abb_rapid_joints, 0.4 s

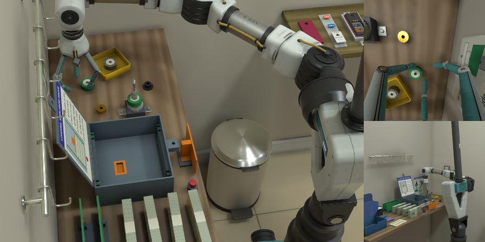R joints 102 45 -89 50 -92 93 -155, 717 -395 38, 3 -2 -100, 94 -34 4, 55, tips 0 -34 200, 29 17 199, -30 17 199. Torso joints 251. Base. Camera 495 790 1276, -5 -64 -77, -100 4 4
MoveAbsJ [102.1,44.7,-89.2,49.7,-91.6,93.3,-155.1], vmax, fine, tool0;
g_MoveTo 55.2;
Set_thumb [0.0,-33.8,199.6];
Set_index [29.5,17.1,199.4];
Set_middle [-29.6,17.0,199.3];
Set_torso [250.8];
Set_base [0.0,0.0,0.0];

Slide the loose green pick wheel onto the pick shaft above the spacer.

MoveAbsJ [102.3,48.0,-89.1,52.0,-90.8,95.4,-156.0], vmax, fine, tool0;
g_MoveTo 55.6;
Set_thumb [0.0,-34.0,199.6];
Set_index [29.4,17.4,199.3];
Set_middle [-29.3,17.4,199.2];
Set_base [0.0,-0.1,0.0];
